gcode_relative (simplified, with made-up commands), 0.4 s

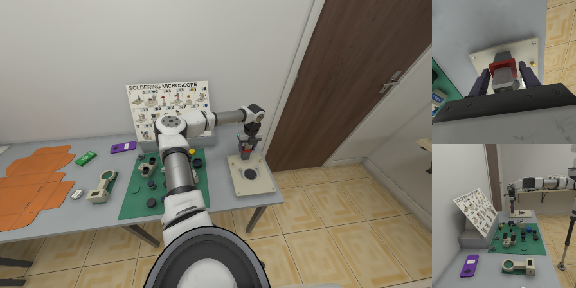R 746 -243 101, 1 0 -100, 0 -100 0, 62. Base. Camera 250 -10 671, 69 -9 -72, -13 -99 0

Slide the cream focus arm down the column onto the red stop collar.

G91 G1 X0.0 Y0.0 Z24.8
